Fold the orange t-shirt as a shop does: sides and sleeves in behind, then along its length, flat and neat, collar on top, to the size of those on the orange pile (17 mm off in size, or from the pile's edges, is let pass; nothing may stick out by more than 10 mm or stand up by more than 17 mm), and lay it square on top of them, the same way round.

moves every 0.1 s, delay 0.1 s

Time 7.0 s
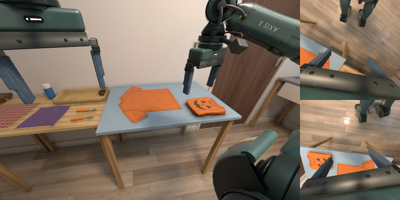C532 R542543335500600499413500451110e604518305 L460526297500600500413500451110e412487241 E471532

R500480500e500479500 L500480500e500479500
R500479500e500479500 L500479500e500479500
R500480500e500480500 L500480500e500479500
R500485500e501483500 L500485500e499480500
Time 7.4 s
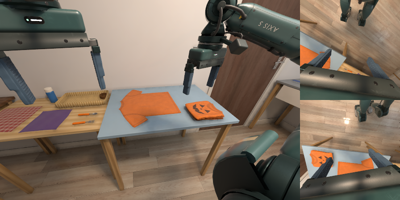C532 R542543335500600499413500451110e604517305 L460526297500600500413500451110e412486241 E471532

R500493500e501490500 L500492500e498487500
hold
hold
hold
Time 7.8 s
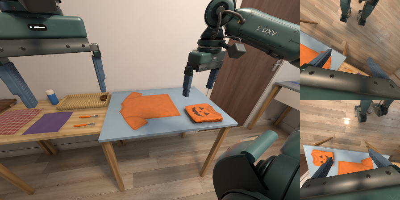C532 R542545335500600499413500451110e604518305 L460528297500600500413500451110e412486240 E471532

hold
hold
B503498498
B509493494
B517487488
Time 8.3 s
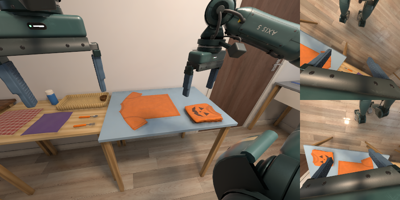C532 R542544335501600500413500451110e604518305 L460527297500600500413500451110e412486241 E471532

B525482483
L501501502 B531477478
B536472474
B541468471
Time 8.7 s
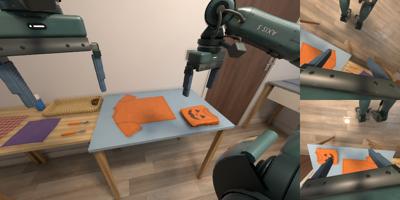C532 R542544335501600500413500451110e603518303 L460527297500600500413500451110e412486237 E471532

B545465469
B548463466
B550461464
B551460463
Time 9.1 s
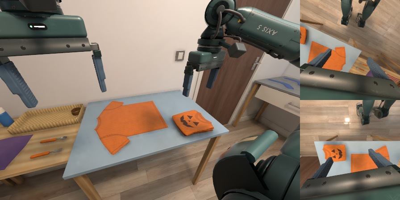C532 R542544335500600500413500451110e604518305 L460527297500600500413500451110e412486241 E471532

B551461464
B549462465
B547464467
B544466469
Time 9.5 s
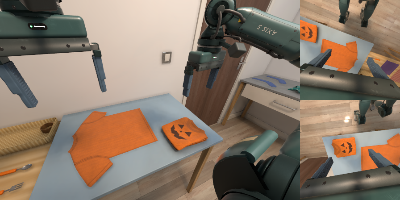C532 R542544335500600499413500451110e603518303 L460527297500600500413500451110e411486236 E471532

B539470472
B534474476
B528479480
B522484485
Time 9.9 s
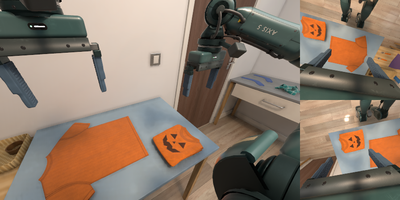C532 R542545335500600499413500451110e603518303 L460527297500600500413500451110e411486238 E471532

B515489490
B507494495
hold
hold
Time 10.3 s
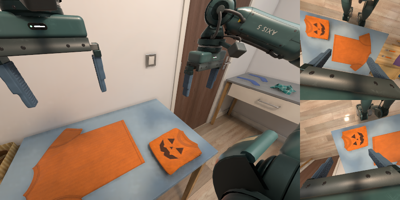C532 R542545335500600499413500451110e604518304 L460527297500600500413500451110e412486240 E471532

hold
hold
hold
hold
hold
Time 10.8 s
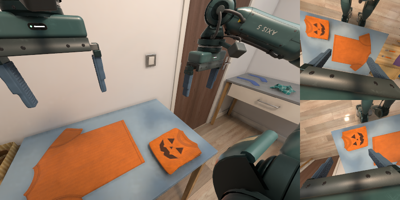C532 R542544335500600499413500451110e604518305 L460527297500600500413500451110e412486241 E471532

E512510
E537531
E567556
E585571
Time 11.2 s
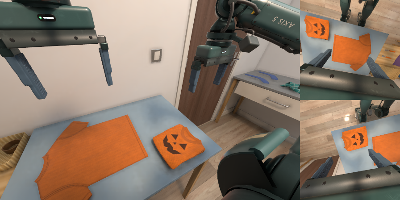C535 R550543332500600499410500457110e610516297 L465526300500600500409500457110e413484248 E475535

E583569
E558549
hold
hold
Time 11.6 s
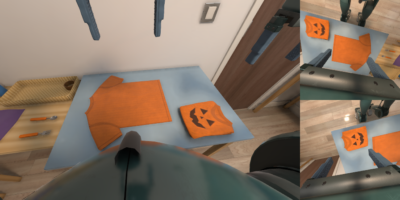C551 R580537313500600499401500489110e626510261 L490520310500600500401500489110e424479277 E493551

hold
hold
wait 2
R495504501500503500492 L496506499500497500492
R489509502500506500484e499502507 L491513497500494500484
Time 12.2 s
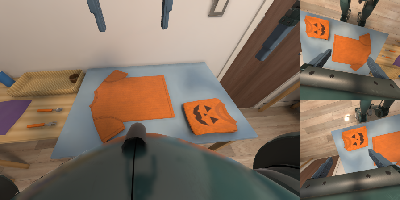C552 R581537312500600499400500490110e627510260 L491520310500600500401500490110e424478278 E494552

R484513503500507500500e498504511 L486518496500492500500
R483515504500508500488e498503511 L485520496500492500490
R481516505500510500500e497501512 L485522495500491500500
R480518505500511500492e496500513 L483524494500489500492
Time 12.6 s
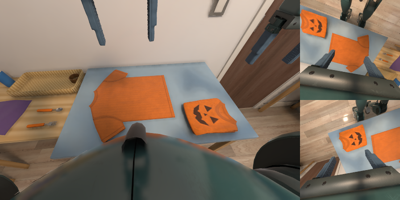C552 R575543314501600499400501502087e625511265 L486528309500600500402500479087e417480277 E494552

R478520505500512500500 L481527494500488500500
R477521505500513501492 L480529494500487500492
R476523505500514501500 L480531493499486500500
R475525506500515500492 L480532493499485500492e482505493
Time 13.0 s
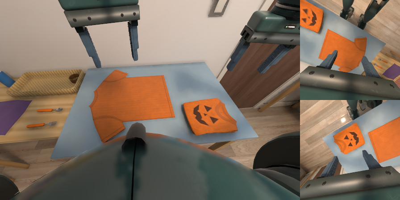C552 R566551316500600499402500520071e623509270 L478539306500600500408500461071e409483275 E494552

R475527506501516500500 L480534493500484500500
R475527505501516500493e489498520 L480535493500484500492
R475528505500516501500 L480536493500483500500
R475530506500517501492 L480537493500483500492
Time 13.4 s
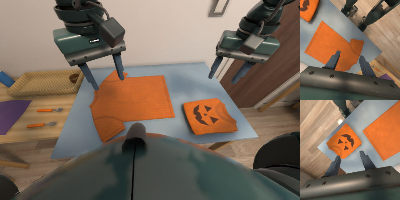C552 R555563318501600499409501542056e617507279 L469554304500600500419500441055e402485272 E494552

R476530506500518500500 L481537493500483500500e488507497
R477530505500518500492 L482537493500482500493e491506498
R478530505501518501500 L484537493500482500500e493507500
R480531504501518501492 L484538493500482500492e490514504
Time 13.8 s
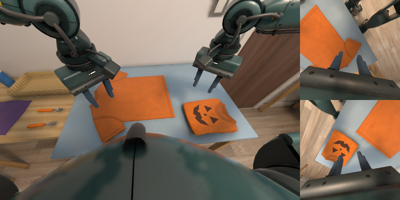C552 R546574320501600499421501561040e612505286 L463568301500600500434500425040e398488272 E494552

R481531504500518501500e483507521 L486536494500483500500e486523509
R482531504500518500500 L487536494500483500500e484530511
R484530503500517500500 L489534495500483500500e484533511
R486528503501516500500e488517518 L490533495500483500500e485534510
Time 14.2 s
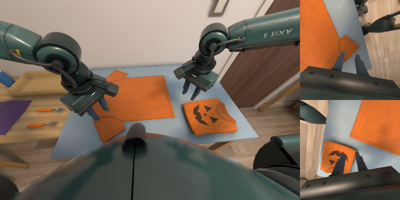C552 R537589322500600499442501581032e602507297 L456585298500600500459500409032e391500276 E494552

R487527503501516501500 L491532495500484500500e487531507
R488527502500515501500 L493531496500485500500e490531506
R490526502500514500500 L494528496500486500500e491530505
R491524502500514500500 L494526496500486500500e493529504
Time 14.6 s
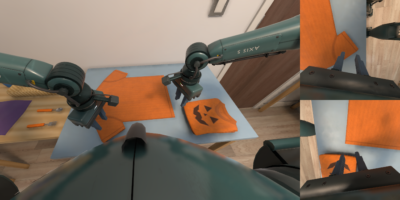C552 R532600323500600499461500592032e596514304 L452599296500600500481500402032e386513278 E494552

R493522501500513500500 L495525497500487500500e494523503
R494521501500511500500 L496523498500488500500e499518504
R494519501501510500500e495516507 L498520498500490500500e498518504
R495517501501509500500e499520505 L499518498500491500500e497521503
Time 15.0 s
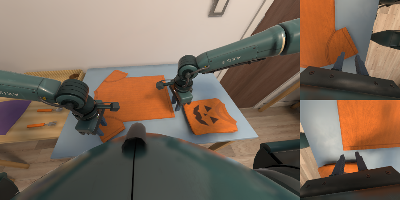C552 R529609323500600500478500598032e592519308 L450609295500600500499500400032e385522280 E494552

R497514501500508501500 L499516498500492500500e497518501
R498512501500507501500 L498513498500493500500
R499507500500504500500 L499507499
hold
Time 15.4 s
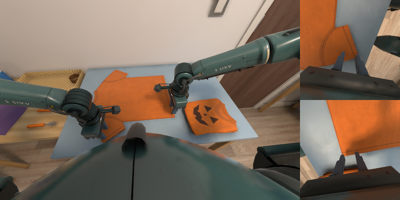C552 R527615323500600500490500599032e592524309 L450615294500600500510500400032e384527280 E494552

L500500500
hold
R499500500
R499502500 L500502500
R500505500 L500504500
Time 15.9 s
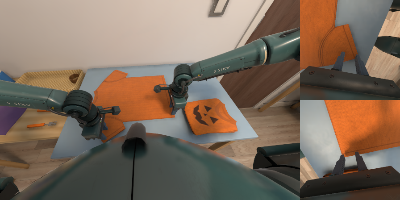C552 R527616323500600500490500599032e591524309 L450616294500600500510500400032e384528280 E494552

R500507499 L500507500
R500507499 L501508500
R500507499 L501507500
R500506499 L500505500
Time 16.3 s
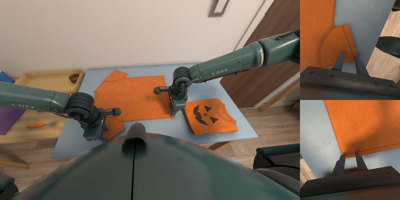C552 R527618323500600500490500599032e591525310 L450619294500600500510500400032e384529281 E494552

hold
L500501500
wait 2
R501501500 L500501500
R500502500 L500502500
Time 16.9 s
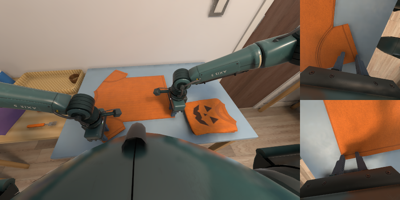C552 R527619323500600500490500599032e591526310 L450619294500600500510500400032e385530281 E494552

R500503500 L500502500
R500503500 L500502500
R500503500 L500503500
R500503500 L500503500
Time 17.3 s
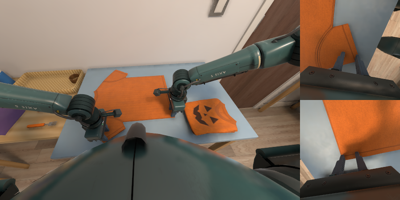C552 R527620323500600500490500599032e590527310 L450620295500600500510500400032e385531282 E494552

R500503500 L500503500
R500503500
R500504500
hold
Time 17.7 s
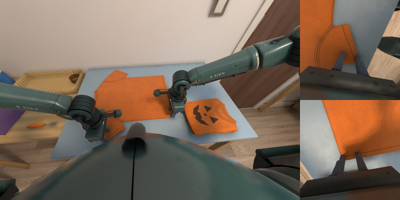C552 R527621323500600500490500599032e590527311 L450621295500600500510500400032e385531282 E494552

R500503500 L500503500
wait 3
R500502501500500500496 L500503500500500500495
L499502501
R500503502500500500493 L499502502499500500495
R500503502
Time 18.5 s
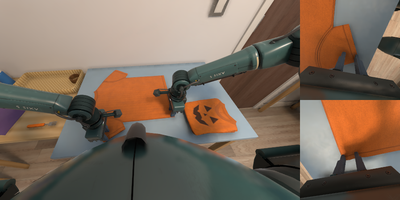C552 R527621323500600500490500599025e590527311 L450621295500600500510500400024e385531282 E494552

R500502502500500500496 L500502502500500501496
R500503503 L500503503
R500503503500500500496 L499503503500500500495
L499502503
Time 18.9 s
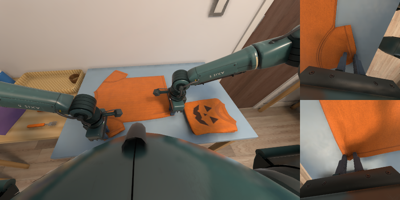C552 R527621324500600500490500599017e590527311 L450621296499600500510500400016e385531283 E494552

R500503502500500500495 L499502503500499500496
R500503503
R500502503500500500497 L499503503500500500497
R500503503 L499503503
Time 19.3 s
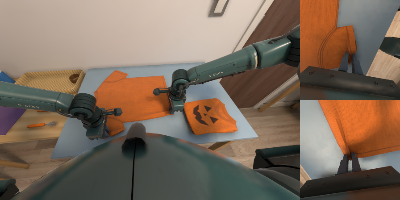C552 R527621325500600501490499600008e590527311 L450621297500600500510500400008e385531283 E494552

R500503502500500500497 L499502503500500500497
R500503502 L499502503
R501503503 L499502503
R500503503 L499503503
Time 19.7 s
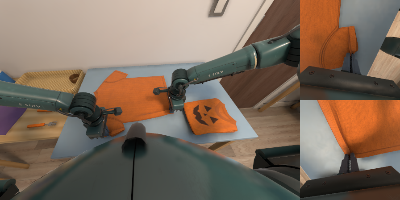C552 R527621326500600501490499599006e589527311 L450621297500600500510500400002e385531283 E494552

L499503503
R500502501499500500490
R500503501 L499502502
hold
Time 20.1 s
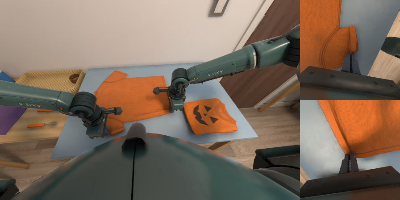C552 R527621326500600500490500600005e589527311 L450621298500600500510500400002e385531283 E494552

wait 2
R500501502 L499497505
R500499503 L499492508
R500496504 L499487510500499500500
R500494504 L499484510
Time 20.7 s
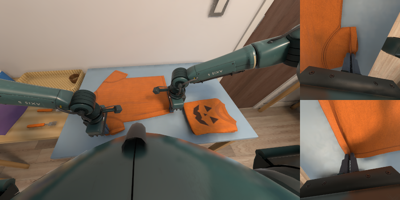C552 R527621327500600500490500600004e590527311 L450618299500600500510500400002e385529282 E494552

R500493503 L499482512
R500493503 L499482513
R499492504 L499481515
R499492505 L499480516
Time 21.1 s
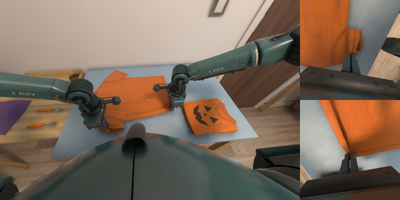C552 R527618328500600500490500600004e590526310 L449611305500600500511500401002e385525281 E494552

R500493505 L498481517
R500493505 L498482518
R500493505 L498483518
R500493506 L498484519
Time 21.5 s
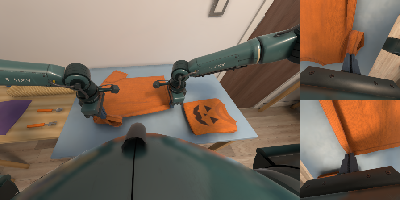C552 R526615330500600500490500599004e590524310 L448603312500600500511500401002e385522280 E494552

R500494506 L498486520e505491503
R500495505 L498488521
R499497505 L498490521
R499497506 L498493520
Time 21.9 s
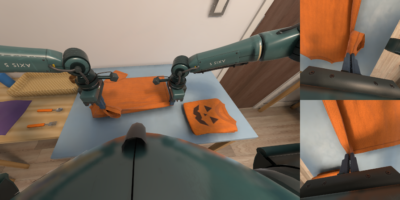C552 R526612332500600500490500600004e590524310 L447597320500600500510500401002e387519282 E494552

R499498506 L498496521
R500499506 L498498521
R500500506 L498501521
R500501506 L497503521501500500500
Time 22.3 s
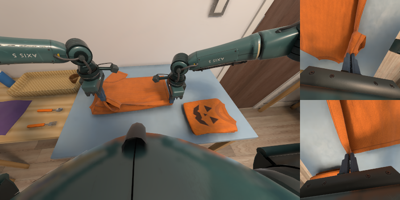C552 R526611335500600500490500600004e589524310 L447595328500600499510499401002e389520284 E494552

R499502506 L498506520
R499502505 L498508519
R499503505 L498510519
R500504505 L498511518
